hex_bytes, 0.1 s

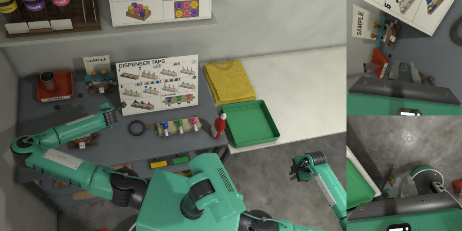R 725 1285 474, -1 100 0, 2 0 -100, 17. L -236 1289 807, -23 72 65, 40 68 -62, 24. Base. Camera 1453, 8 85 52, 100 -10 0

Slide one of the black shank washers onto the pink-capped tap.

800800800800800800D878EF86F79481D80E8ECDC5800800800
